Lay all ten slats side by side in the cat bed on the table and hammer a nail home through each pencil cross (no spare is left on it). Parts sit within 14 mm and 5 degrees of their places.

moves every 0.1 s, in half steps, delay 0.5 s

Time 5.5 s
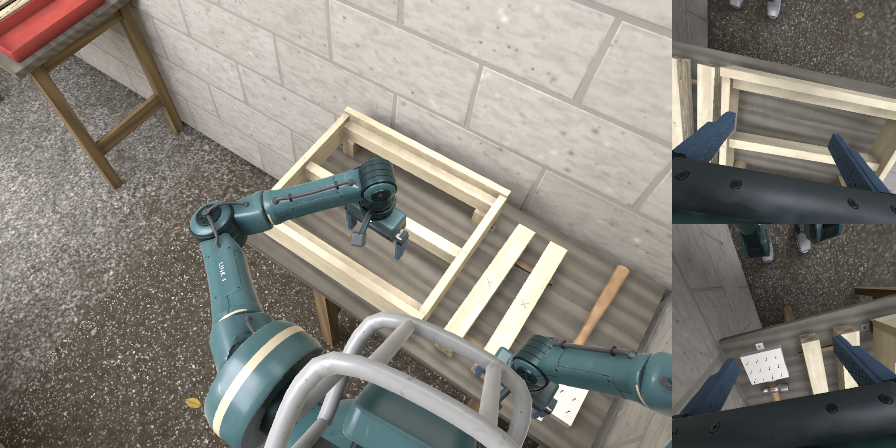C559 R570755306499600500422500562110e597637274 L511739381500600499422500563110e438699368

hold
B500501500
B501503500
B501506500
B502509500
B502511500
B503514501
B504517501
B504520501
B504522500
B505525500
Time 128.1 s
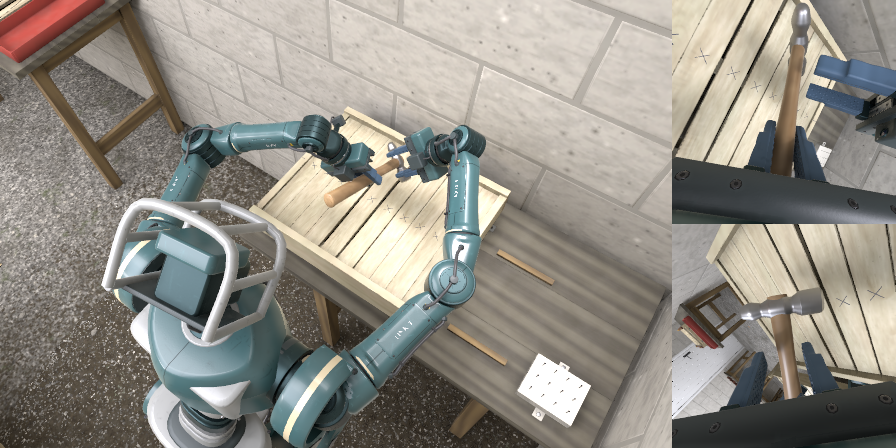C559 R528748435440573532541562433042e547723345 L512748425557582499579445472021e414731443

R555530405502506473500
R555530405502506473497
R555530405503506472500
R556530408503506472497
R556532408503506472500
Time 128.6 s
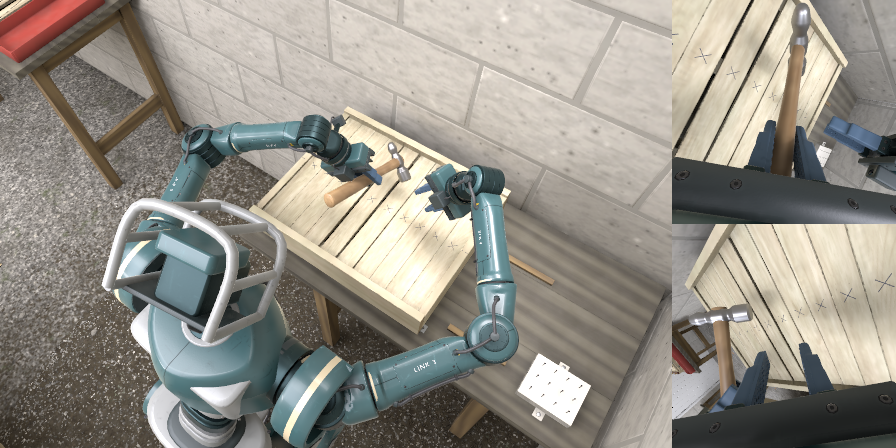C559 R543755411461584537551553432033e560723317 L512748425557582499579445472021e414731443

R554534407502506473497
R554536407502506473500
R553538408502506471497
R551540409502506471500
R551542409503506472497
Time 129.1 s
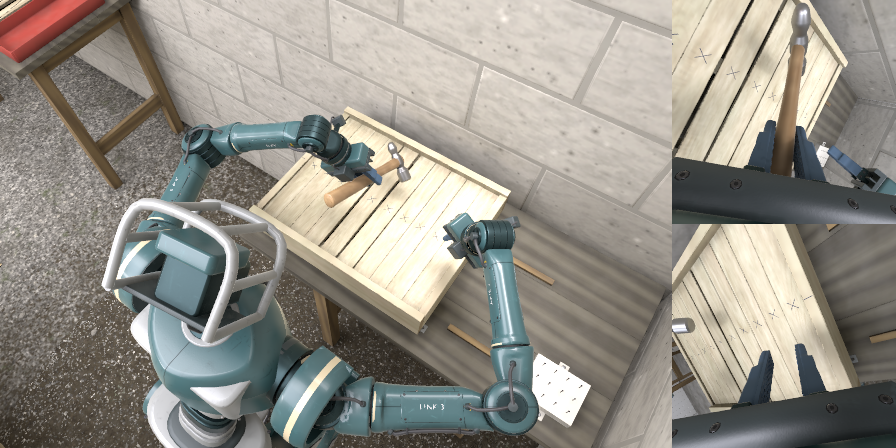C559 R558763386487590542559541431027e562727289 L512748425557582499579445472021e414731443

R551546409502506473500
R551546409502506473500
R550546411503508472500
R548546410503508472500e436514424 Le496500502
R548546410503506472500e435512434
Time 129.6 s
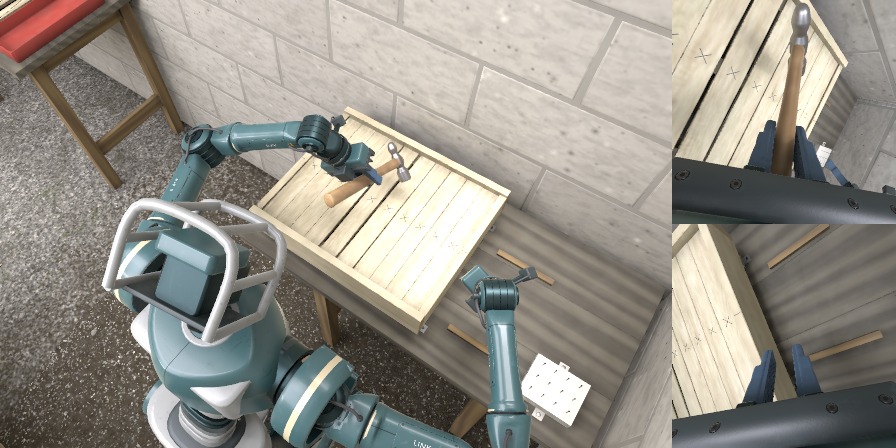C559 R571773361513589544564527428018e554732263 L512748425557582499579445472021e414731443

R549546412505506473497e435508442
R548546410503506472500e434504446
R545546418502506473500
R538548430502506478500
R526554450502504485500
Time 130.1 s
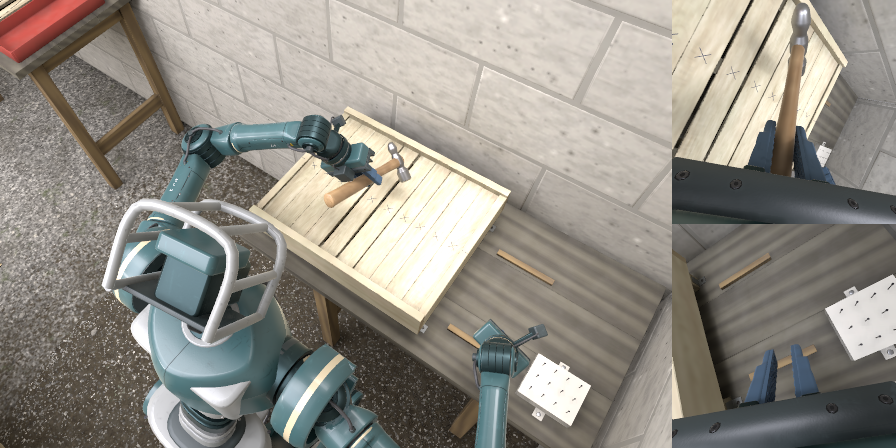C559 R584785337537581545564512425018e538735242 L512748425557582499579445472021e414731443

R513558475
R504546493
R500522500
hold
hold
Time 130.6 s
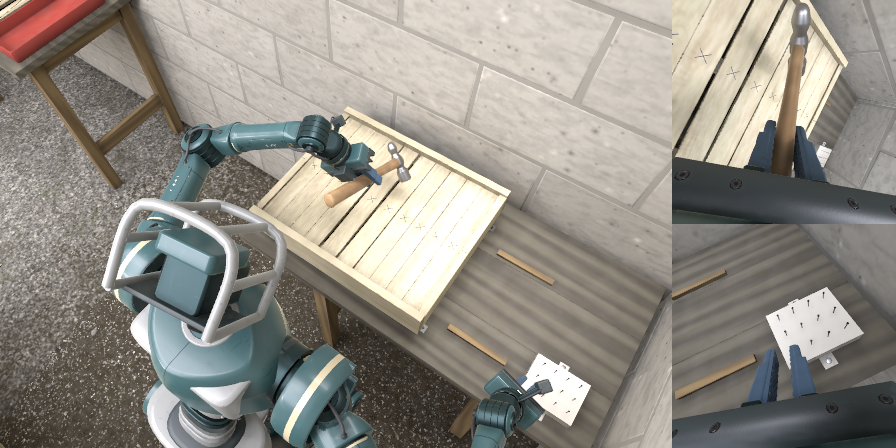C559 R595799318556570545562500422015e526736233 L512748425557582499579445472021e414731443

hold
hold
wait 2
R505506510
R513514517501502498500
R516518519
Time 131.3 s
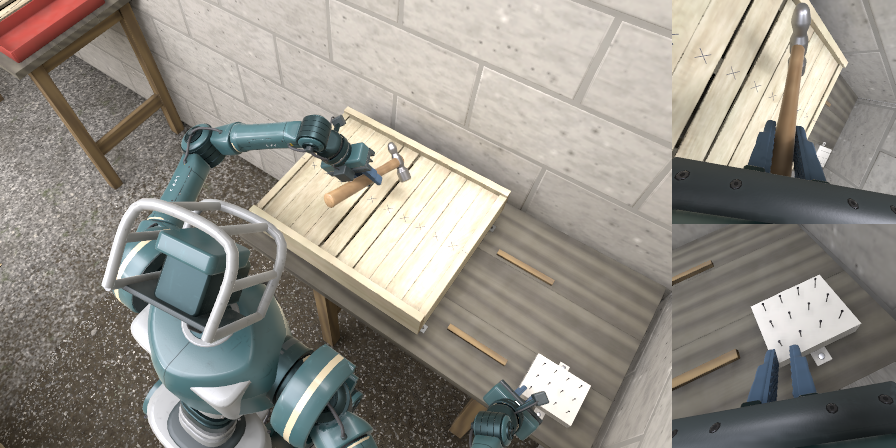C559 R595805317556570545562500422015e527738234 L512748425557582499579445472021e414731443

R512514514
R506512509
R502512504
hold
R500502500
hold
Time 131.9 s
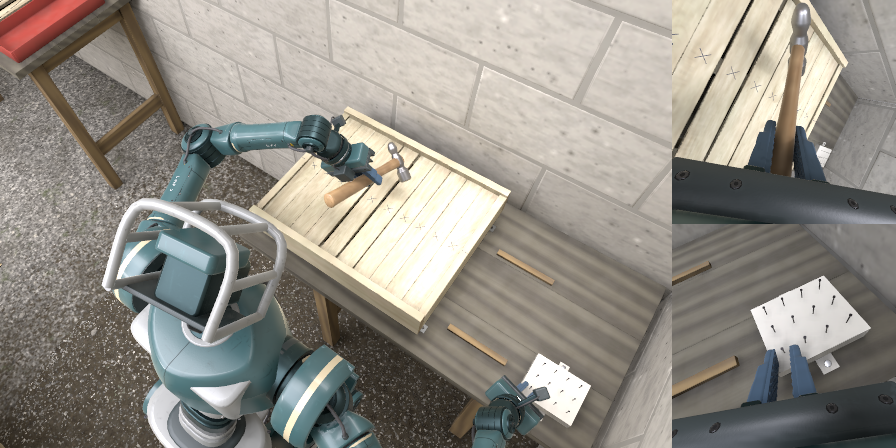C559 R598808320557569544561500421015e532739237 L512748425557582499579445472021e414731443

R500500500500500500497
hold
hold
R500500500500500500497
hold
R500500500500500500497
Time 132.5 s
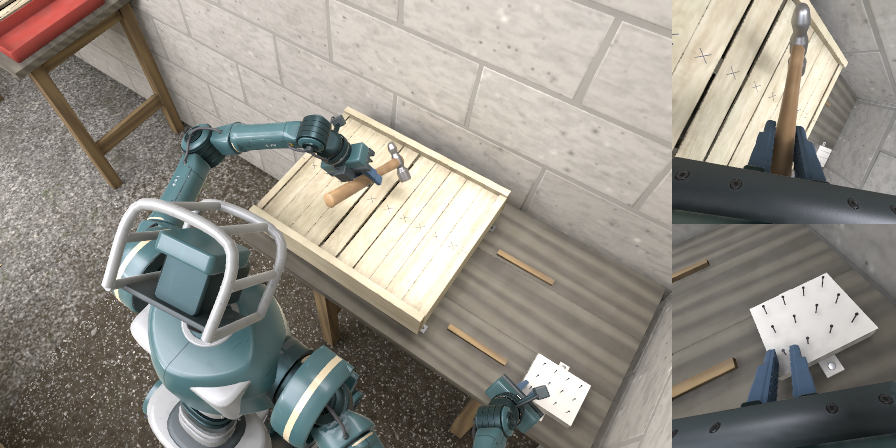C559 R598809321557569544561500421015e533739238 L512748425557582499579445472021e414731443

hold
hold
hold
hold
L488500509507504497500
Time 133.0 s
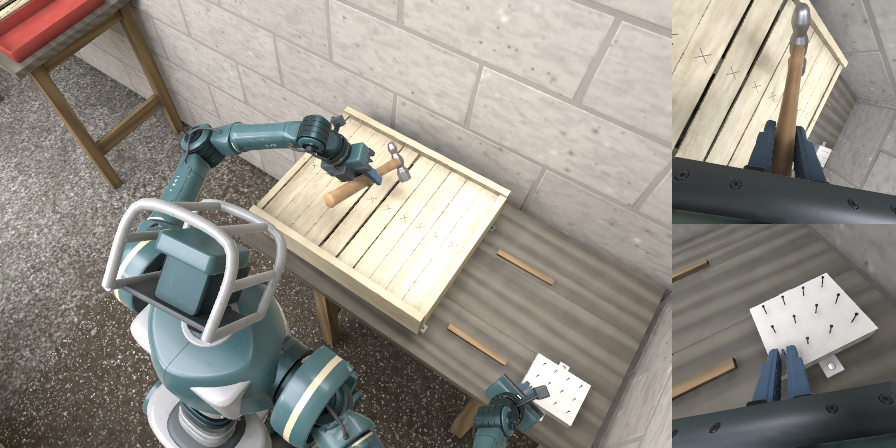C559 R598809321557569544561500421003e533739238 L512748425557582499579445472021e414731443

L466506529514514497500
L447512545519522495500
L439516554522528495500
R498494499 L437516553524528496500
R498484499 L435514554525528497500
R499466502 L435514554525528497500
R499446502 L435516554525528497500
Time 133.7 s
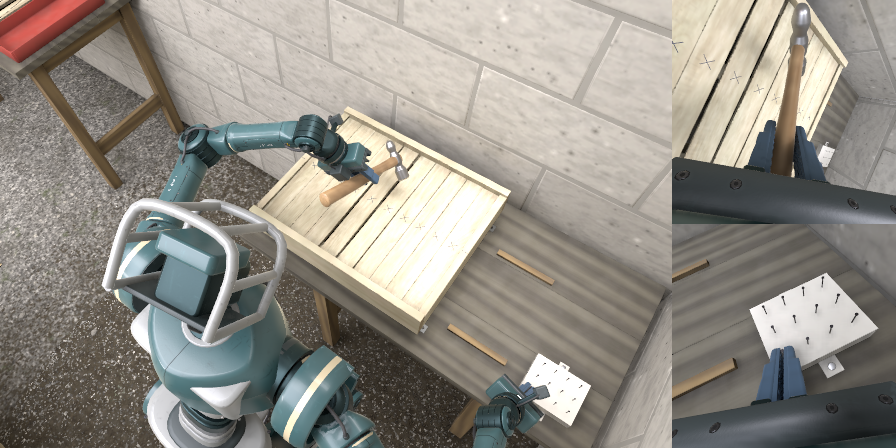C559 R598809321557569544561500421003e533739238 L508749429558582500576446464021e406733445

R489436519500496500500 L437516553525528497500
R472438551503490499500 L435516554526528495500
R458444577503488499500 L435516557525528494500
R451452588503486499500 L436516555524528496500
R450458589503484499500 L437516553525528497500
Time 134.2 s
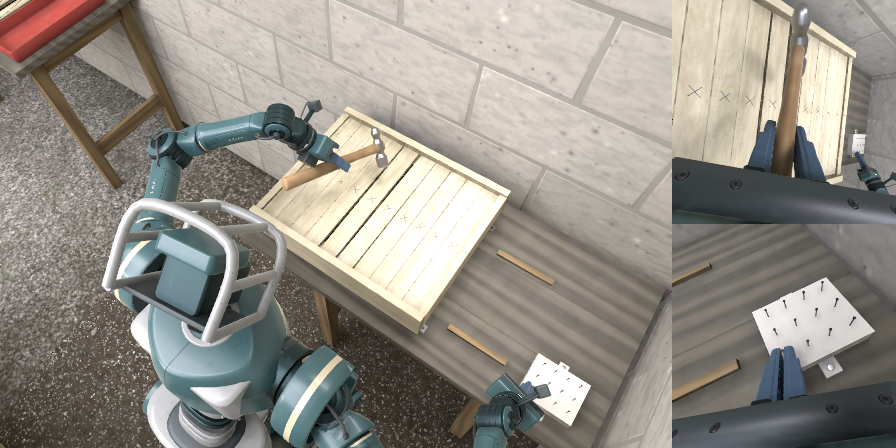C559 R598804321557569544561500421003e531738236 L491754443561580500561454435021e386738445

R449460591504484498500 L435514554526528495500
R449460591504484498500 L435516554524526496500
R448460590503484499500 L435516554524526496500
R448460590503484499500 L437516553524528496500
R446462589504484500500 L437516553525528494500
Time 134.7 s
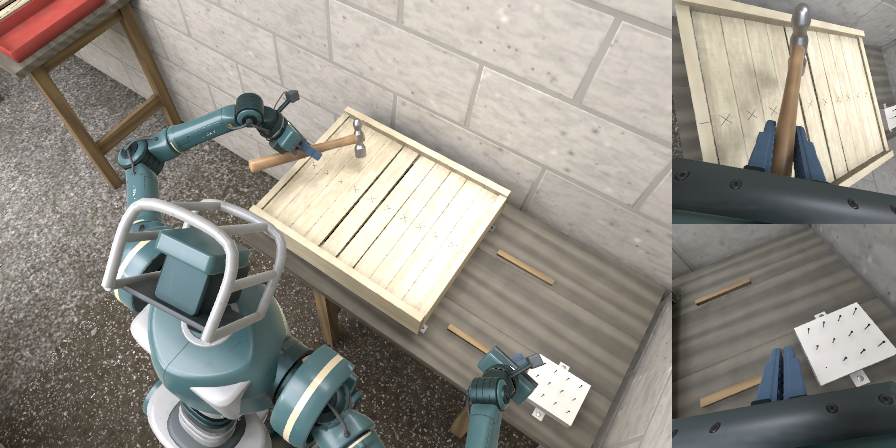C559 R589790338553568551569501427003e537737241 L474759457563577500538468413021e368741441

R443466590505484499500 L438516551525528494500
R438472586504486498500e544480578 L440514548522524495500e482500491
R434480586503484499500 L458508535516518496500e481498489
R430484584503484499500 L478504517e488496493
R425492581503484499500 L496498502e493498496
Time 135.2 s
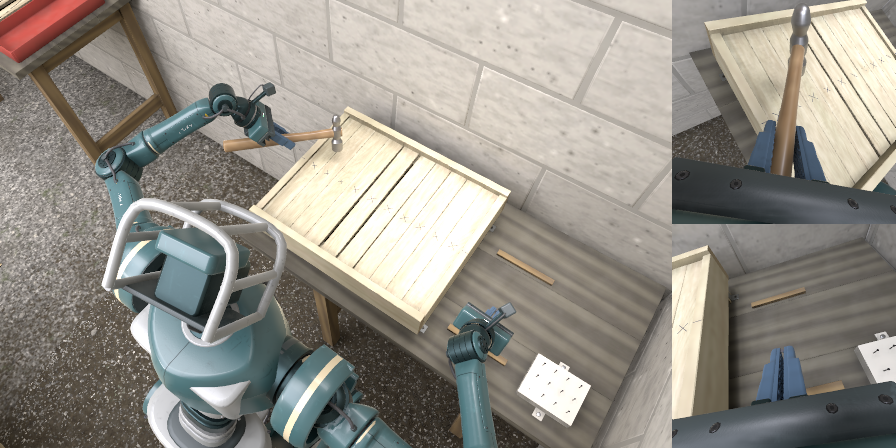C559 R576779362545566560579502438003e550734256 L457764472566575498513487402021e357742436

R423496577504484498500 Le497500498
R419502575503484499500
R418502577504484500500e511492598
R419502575504484500500e503492600
R418502574503484499500e496496603
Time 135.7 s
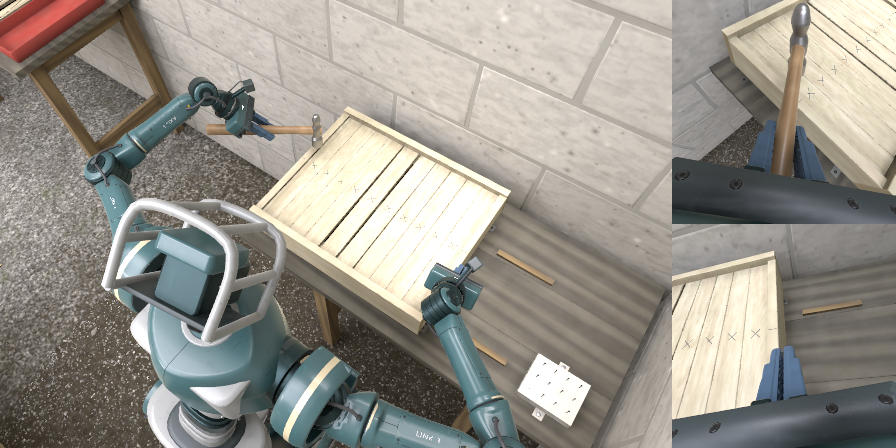C559 R559773385537564568587503450003e560729279 L446767481567574498497500400021e354742434

R419500575504484498500e491502600
R418502577504484498500e484502600
R419502575503486499500e475500599
R418502574503486499500e473502591
R418502574504484500500e465506589
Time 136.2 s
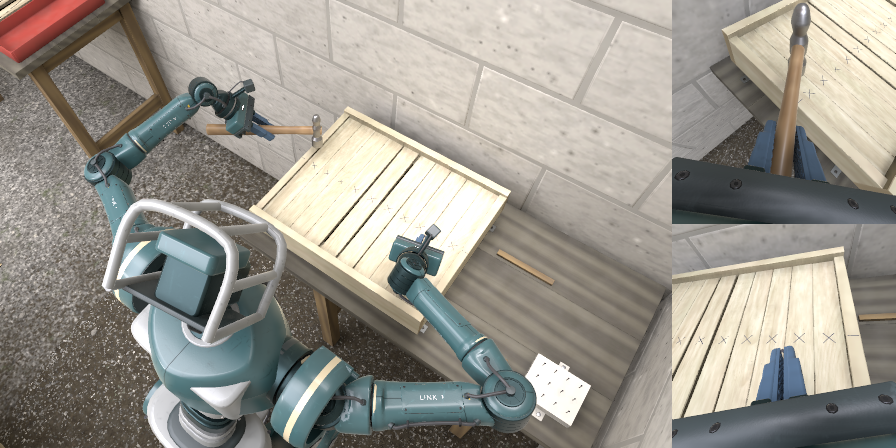C559 R537774406527561574593503463003e562727305 L447767481567574498497500400021e354742434

R420502573504484500500e463508580
R419500575504484498500e456506581
R418500574504484498500e450506578
R435500557503488499500e461508556
R470500526e479502527
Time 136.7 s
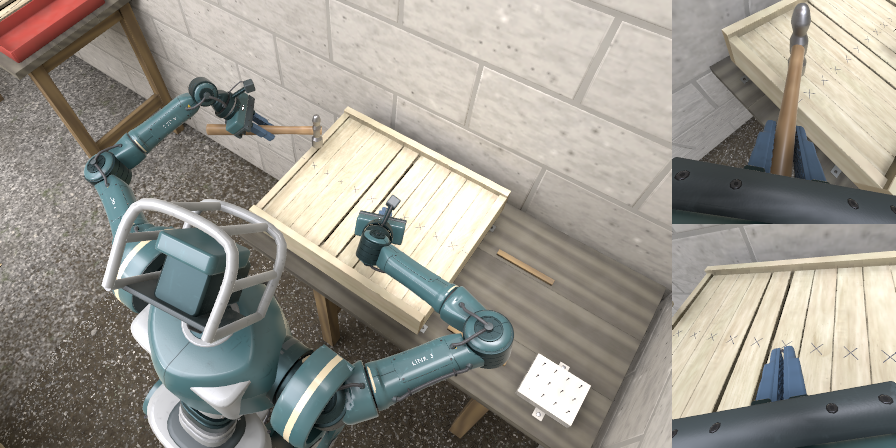C559 R516774426518559579597503476003e556728331 L447767481567574498497500400021e354742434

R495500504502498501500
hold
hold
hold
hold
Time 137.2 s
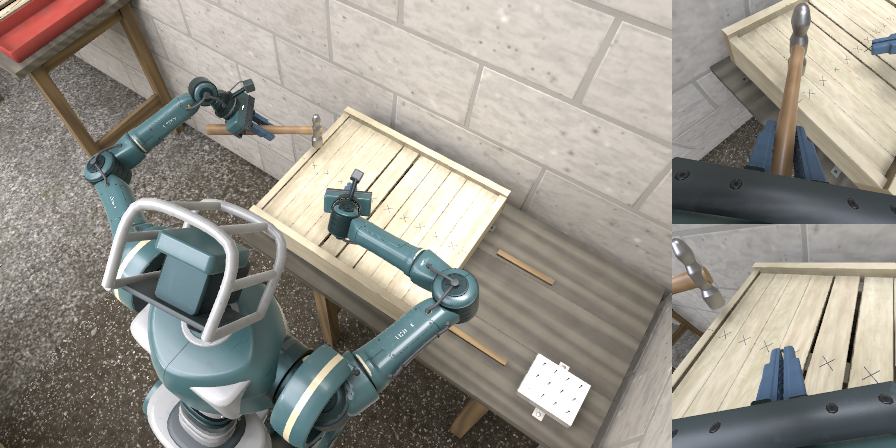C559 R497775444508557582599503488003e546729348 L447767481567574498497500400021e354742434

L500494500
R501500498
hold
hold
hold
R467500531501494498500
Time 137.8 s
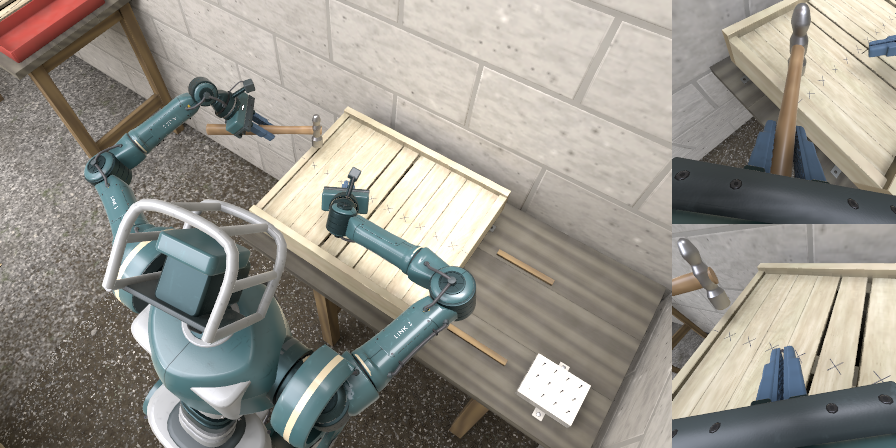C559 R497775444507557582599503489003e546729347 L447767481567574498497500400021e354742434

R432502562501488498500
R415502575503484499500e433508567
R418502574503484499500e429502562
R426504567504486498500e433508553
R433510560503486499500e438516544
R456520539e460518527
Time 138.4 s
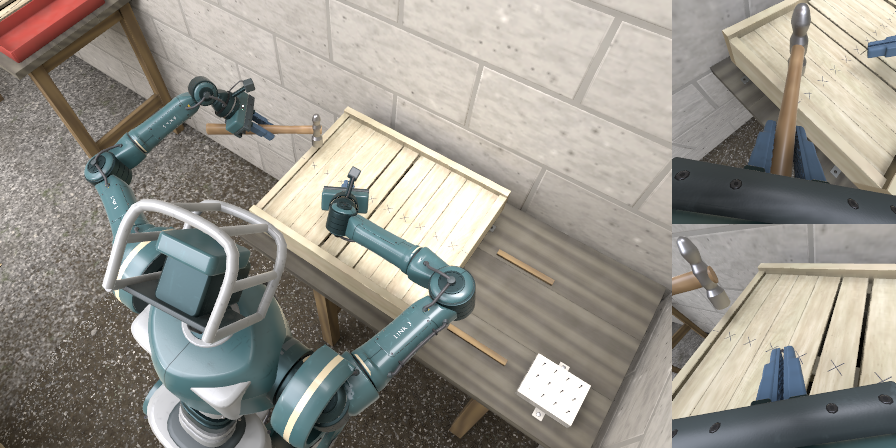C559 R493775448505556583600503492003e541730353 L447767481567574498497500400021e354742434

R480528518503496499500e479518511
R495522504e492518505
R499508502e501510498
hold
hold
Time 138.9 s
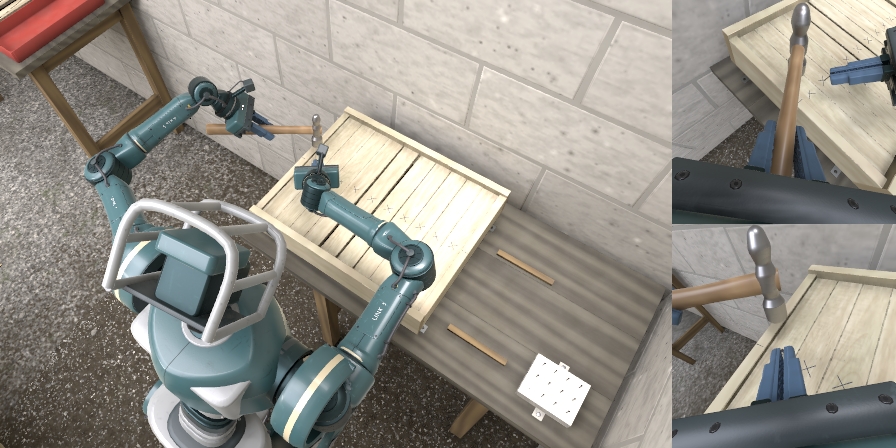C559 R473777466495555583600502504003e525733366 L447767481567574498497500400021e354742434

hold
hold
R500498500
hold
R500498500
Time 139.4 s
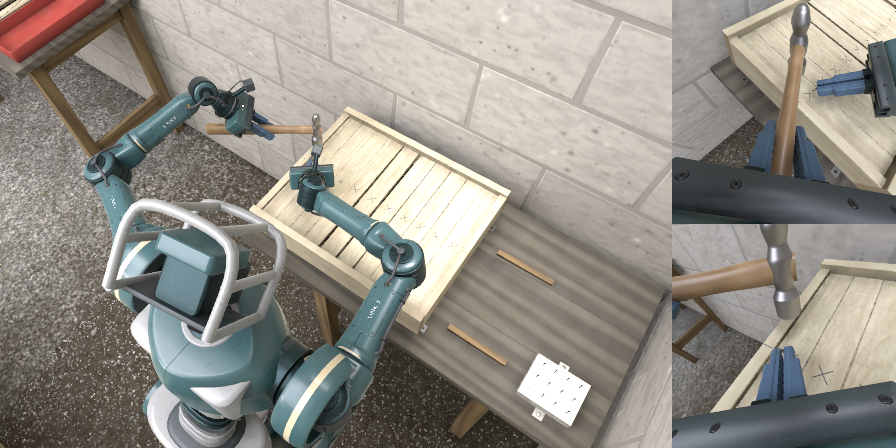C559 R472781467495554584600502505003e524736366 L447767481567574498497500400021e354742434

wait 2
R502506501
R503512502
R503514502
R500512500
R498510499
R500510500
R500512500
R500514500
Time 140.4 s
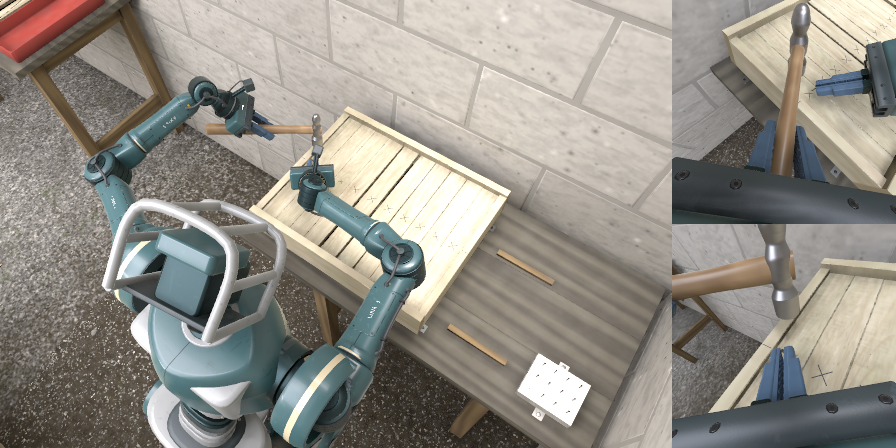C559 R473782467495554584600502505003e524737366 L447767481567574498497500400021e354742434

R502516501
R502516501497500501496
hold
R500508500
hold
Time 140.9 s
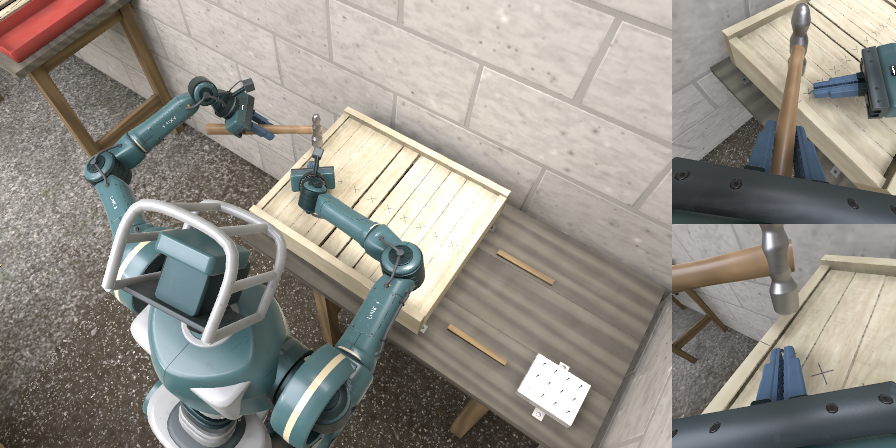C559 R472784467495553584600501505003e524738366 L447767481567574498497500400021e354742434

hold
hold
hold
R500506500
R500504500
R500504500488500500500
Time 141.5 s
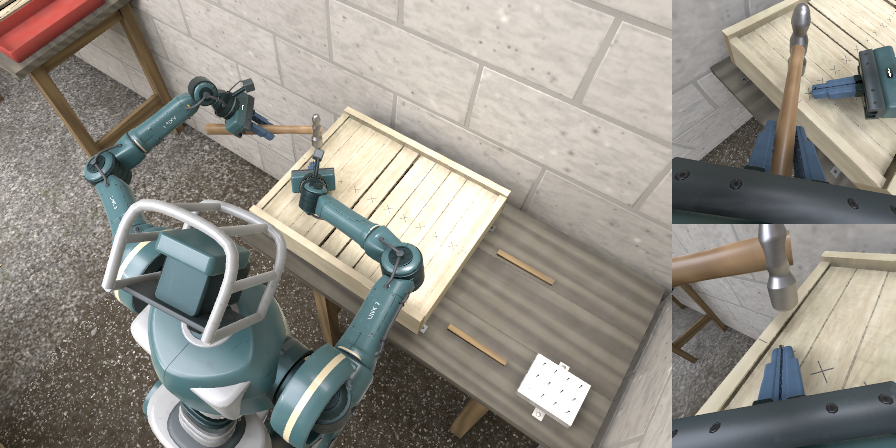C559 R472785468494553584600502506000e524739366 L447767481567574498497500400021e354742434

R502502501479502499500
R501502503478502498500e477464514
R501502503479500499500
R500504500487500499500
R500506500
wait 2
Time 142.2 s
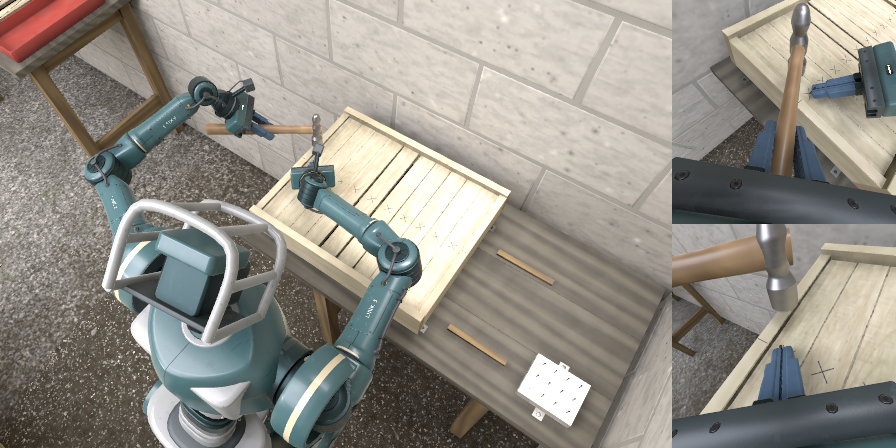C559 R472785468495562578600502505000e521734368 L447767481567574498497500400021e354742434

L497490466520500494500
L497482435538502491500
L496488441530504493500
L493508477
L482546503
L473564507
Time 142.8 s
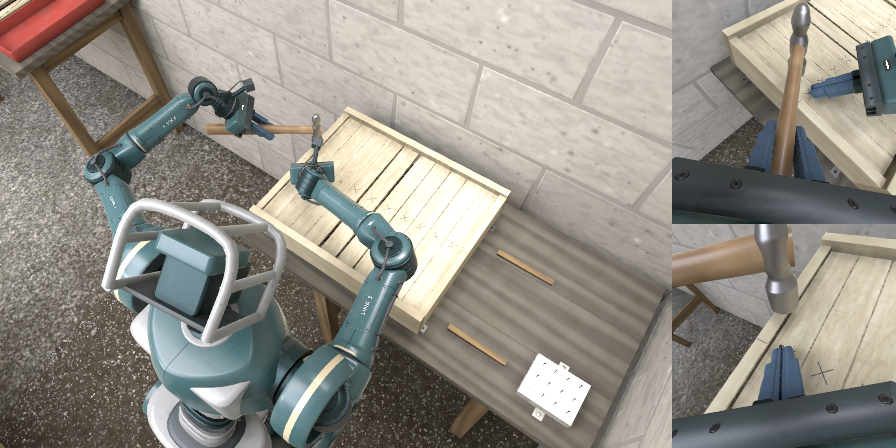C559 R472785468495567574600502505000e520732369 L447767480567574499497501400021e351741432

L485532502
L502484497
L518452494
L521452496
L502504504
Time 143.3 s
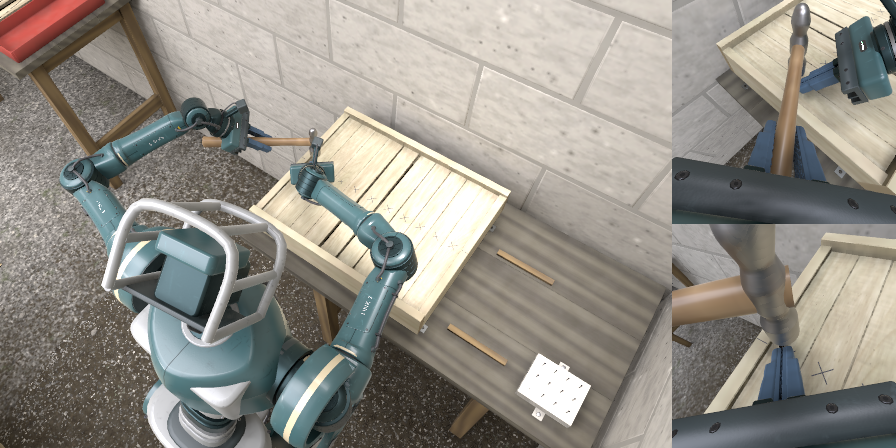C559 R472785468495567575600502505000e520732369 L443771472570571510496518402021e341738425

L477560507
L479542504
L500484496
L518456494
L519460500
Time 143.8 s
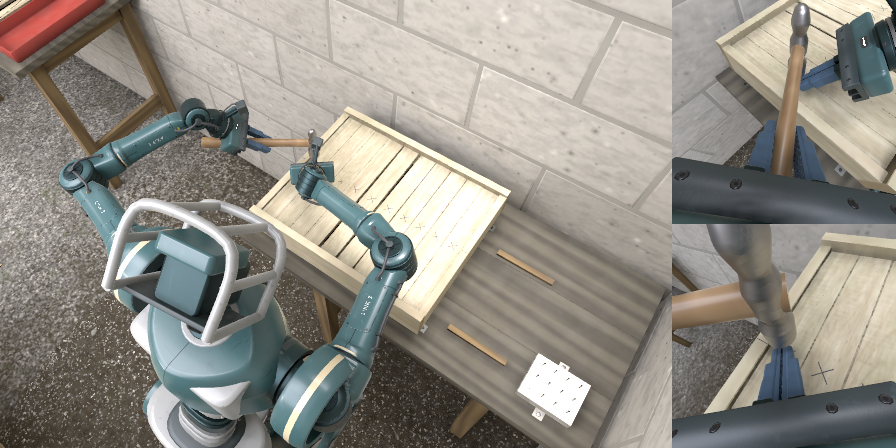C559 R472785468495567575600502505001e520732369 L445766471569571510496518402021e343739427

L500508504
L480554506
L483534501
L500482496
L518446494
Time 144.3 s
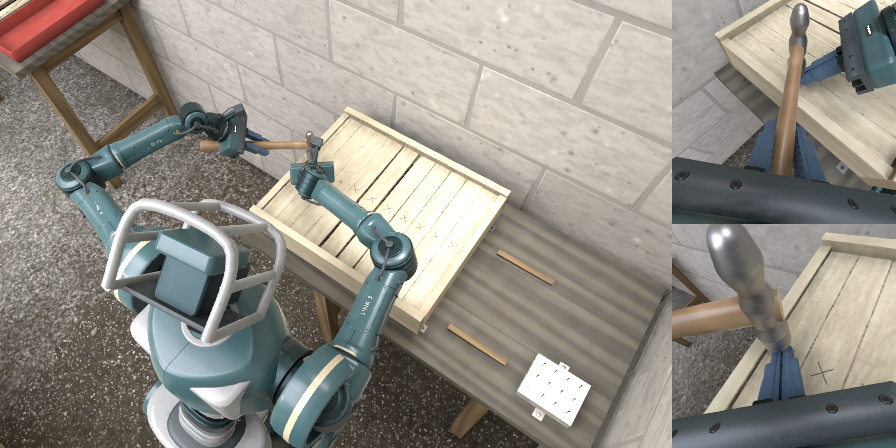C559 R472785468495567574600502505001e520732369 L444768471569572510496518402021e343739427

L520446498
L500502504
L479564508
L482548503
L503488502497498498500
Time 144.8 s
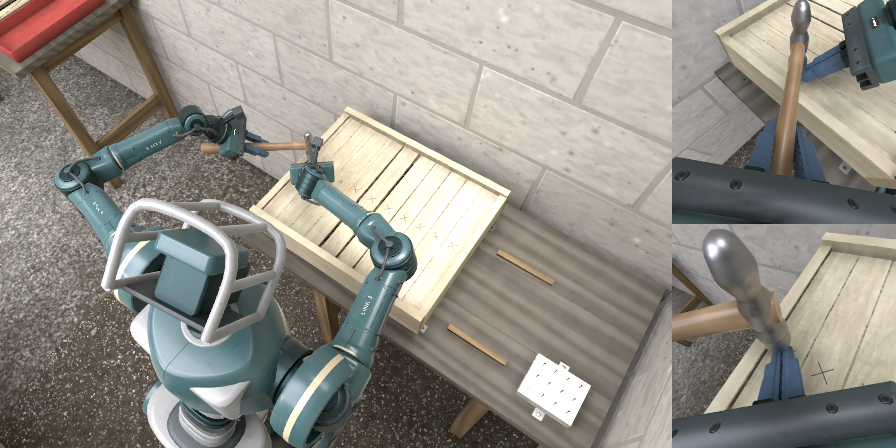C559 R472785468495567574600502505001e520732369 L443770471569571510496518402021e342739426

L517458534480500502500
L522454567465500500500e577526558
L519466554473500495500e560512544
L509486520490498497500
hold
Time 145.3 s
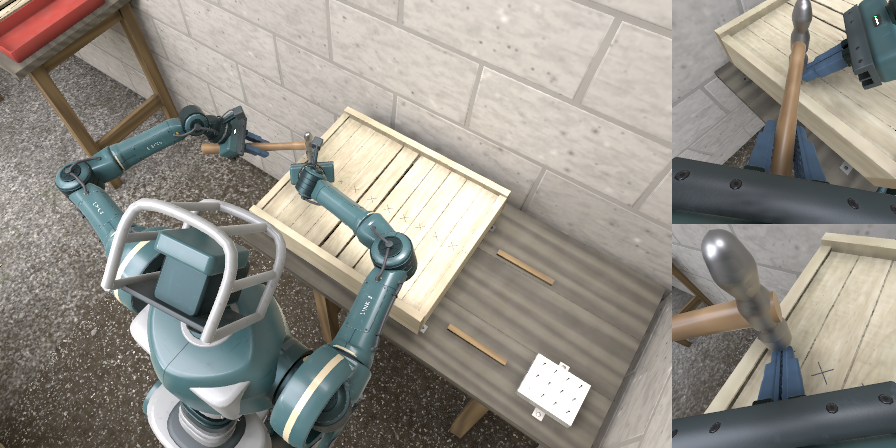C559 R472785468496567574600502505001e520732369 L442773472570570510497518402021e341739425

hold
L501492463519500495500
L505478426537500492500
L520432425529504483500
L526410457511506478500
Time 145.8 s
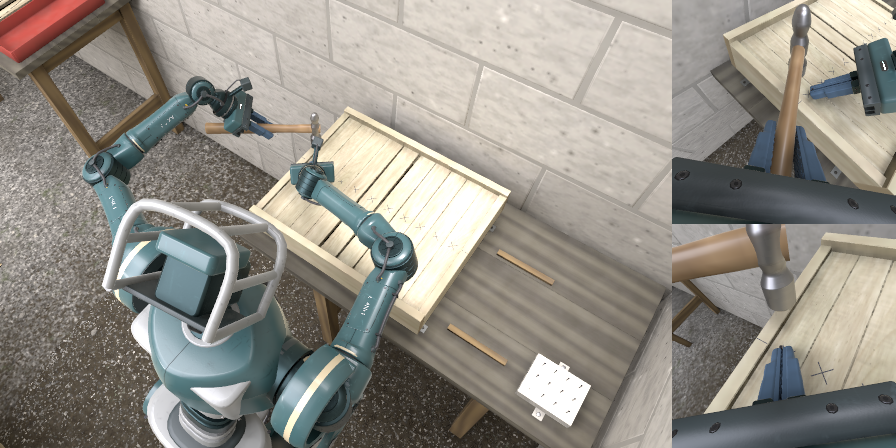C559 R472785468495567574600502505001e520732369 L446766481569573498497500400021e353742434

L489522503500498512500
L446646531500490547500
L454626526498494529500
L492518505500504488500
L508470495499504478500
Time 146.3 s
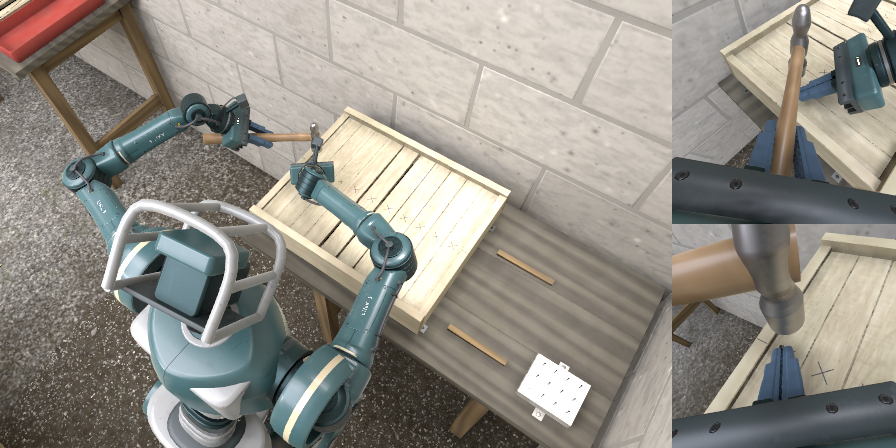C559 R472785468496567575600502505001e519732369 L448757469574567510497519402021e344738428

L517454492501504479500
L535406481500504477500
L544378478500504477500
L502498501500498512500
L449640530500490547500
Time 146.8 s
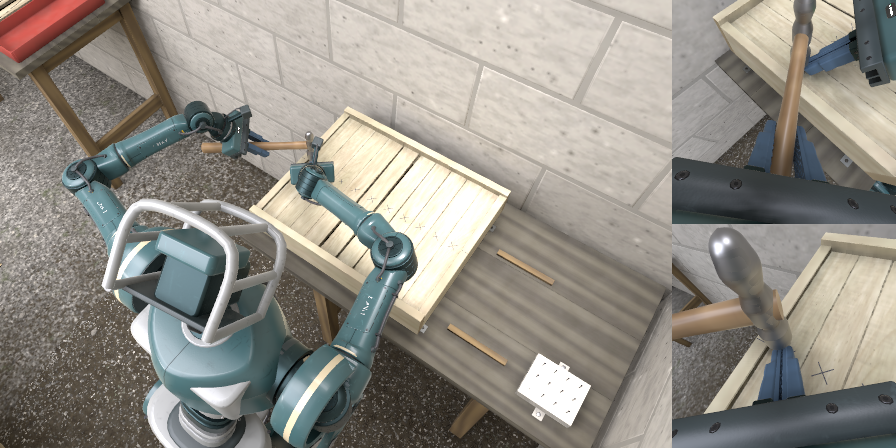C559 R472785468495567574600502505000e520732369 L443772472566574511497518402021e343739426

L454626526498494529500
L491520504500502488500
L509472494500504477500
L512466500497502482500
L515470537480502490500e533508527
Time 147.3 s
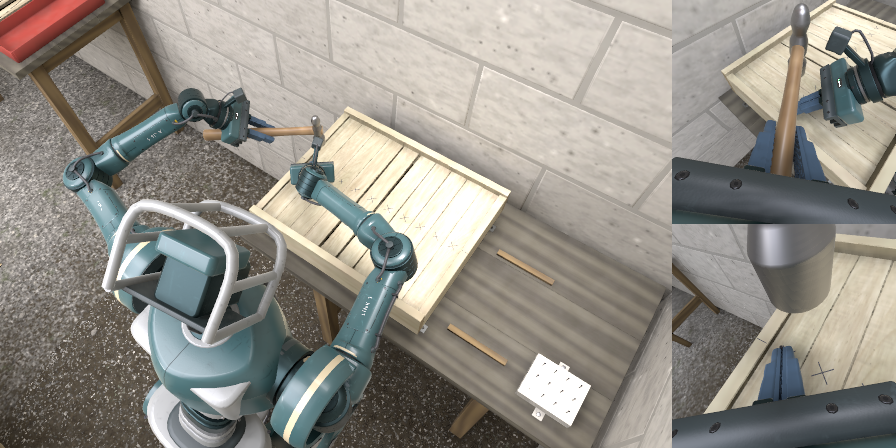C559 R472785468495566575600502505000e520732369 L446764470567574511496518402021e345740429

L517468569465500495500
L513480555472500497500
L506492520
hold
hold
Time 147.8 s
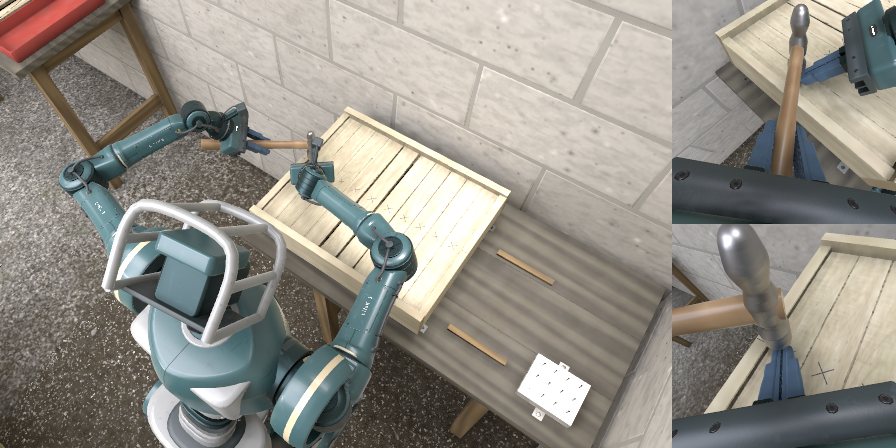C559 R472785468496567575600502505000e520732369 L444769473569572509496516401021e346740429

R500504500
R500500500497500501516
hold
hold
hold
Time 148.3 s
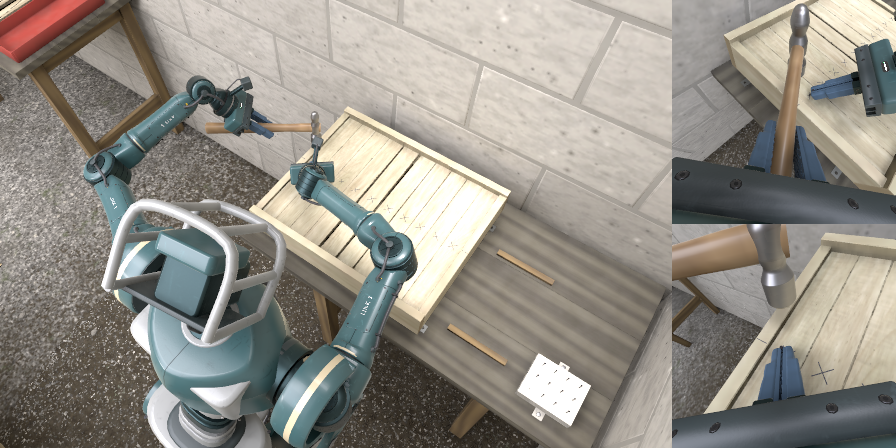C559 R472785468496567574600502505000e520732369 L446766481569572498496500400021e353742434

R499496497
R500492484503500499500
R504486467505500499500
R506480452516500500500
R506472448526500499500
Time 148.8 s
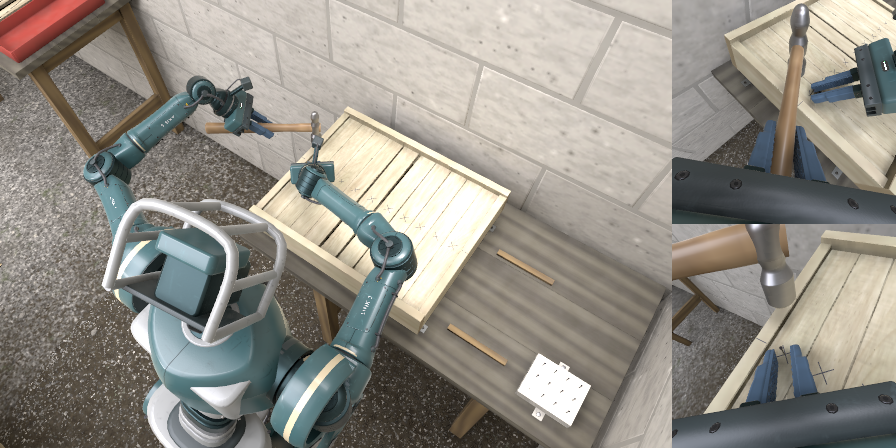C559 R473785468495568574600502505017e519732369 L446766482569572497496500400021e353742434

R506472448531500500500
R504474455526498499500
R501484472516498500500
hold
hold
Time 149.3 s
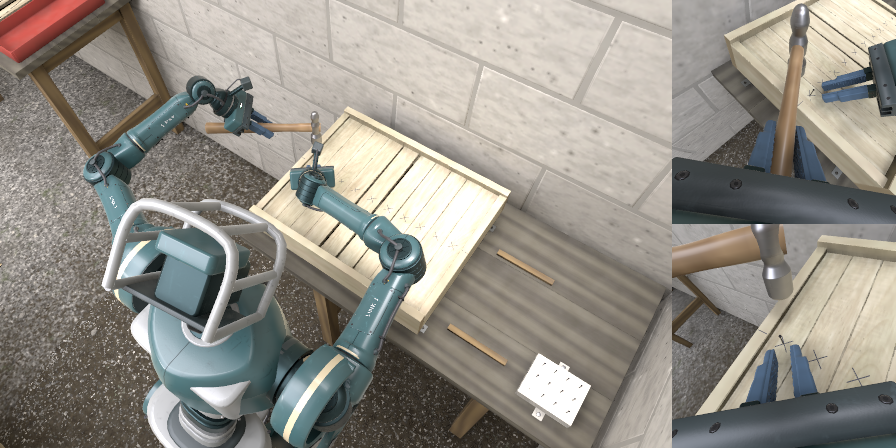C559 R473782460496561579600501505017e528731364 L446766482569572497496500400021e353742434

hold
hold
hold
L501494452
R500500500 L506480413500500493500
